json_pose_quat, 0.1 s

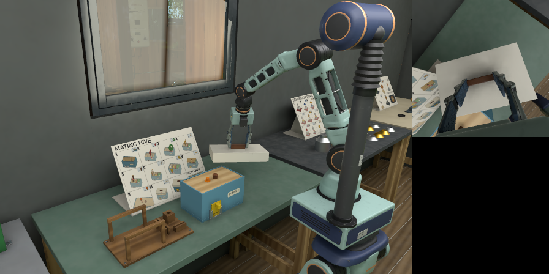R 536 62 220, 24 -11 -96, -45 -89 -1, 69. Base. Camera -566 950 760, 79 -51 -34, -54 -84 1
{"arm": {"position": [0.536, 0.062, 0.220], "rotation": [0.026, 0.964, -0.232, 0.132], "gripper": 0.069}, "base": [0.000, 0.000, 0.000]}

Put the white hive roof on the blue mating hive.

{"arm": {"position": [0.518, 0.096, 0.226], "rotation": [0.009, 0.978, -0.157, 0.137], "gripper": 0.059}}
